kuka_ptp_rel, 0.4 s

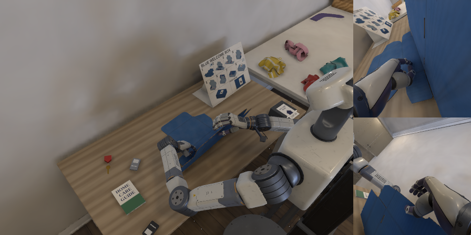R joints 12 37 -45 130 16 -14 19, 431 29 243, 49 68 -54, 32 44 84, 38, tips 15 20 125, 21 74 125, 4 74 125, -12 74 122, -28 76 109. L joints 42 32 -53 73 87 -68 -55, 534 128 6, -16 -6 -98, -20 98 -3, 0, tips 32 -78 95, 29 -112 120, 5 -40 64, -10 -38 59, -22 -37 54. Torso joints 731. Base. Camera -38 720 1169, 52 -47 -72, -66 -75 1

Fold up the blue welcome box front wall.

R: PTP_REL {A1 0.84, A2 -0.14, A3 -0.18, A4 -0.46, A5 0.44, A6 -0.15, A7 0.08}
R: GRIP(36.2)
R: SET_thumb({thumb_x 1.3, thumb_y 0.7, thumb_z -0.2})
L: PTP_REL {A1 0.03, A2 -0.07, A3 0.01, A4 -0.19, A5 0.05, A6 -0.03, A7 -0.12}
L: SET_index({index_x -0.3, index_y 5.2, index_z 1.0})
